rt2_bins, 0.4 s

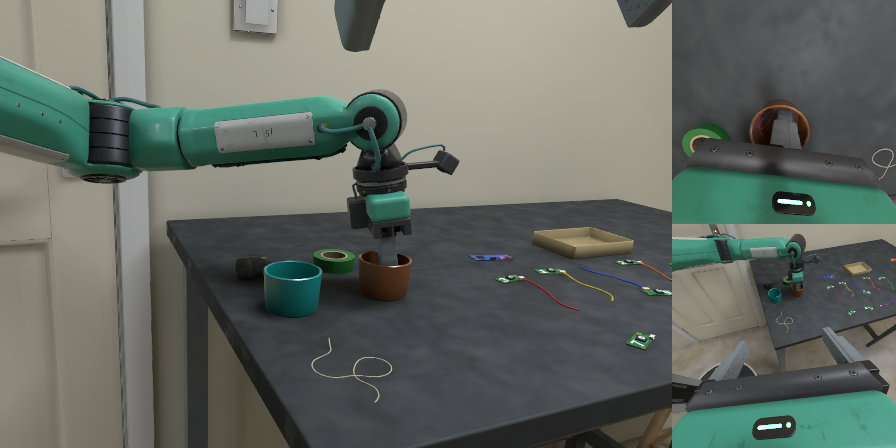R 484 -50 1156, 13 83 -54, 99 -6 15, 110. L 637 401 873, 16 -3 -99, -19 -98 0, 0. Camera 358 -252 1122, 28 93 -25, 96 -28 6

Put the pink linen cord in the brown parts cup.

0 128 128 128 128 128 128 0 128 128 128 128 128 129 218
